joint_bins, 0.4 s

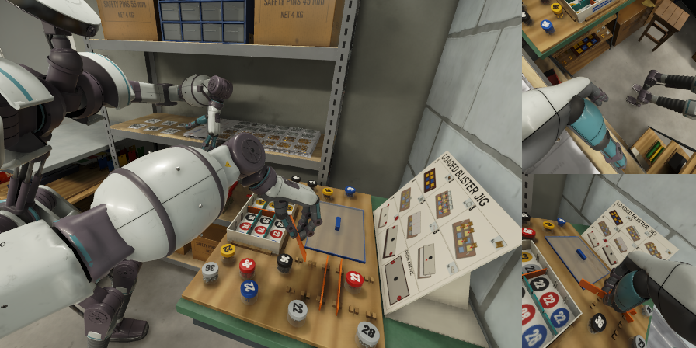R joints 100 61 -72 117 46 -66 55, 757 -242 956, 14 0 -99, 99 10 14, 0, tips 21 50 153, 33 67 154, 9 68 154. L joints 57 77 -22 130 105 -104 20, 383 348 984, -73 14 -67, -51 53 67, 119, tips 21 14 152, 30 -130 154, 6 -130 154. Torso joints 409. Base. Camera 645 -735 1352, 3 90 -44, 100 -2 4

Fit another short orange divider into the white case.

133 128 123 126 168 156 68 1 128 128 128 128 128 128 128 128 128 128 128 128 128 128 128 128 255 128 128 128 128 128 128 128 128 128 128 128 128 128
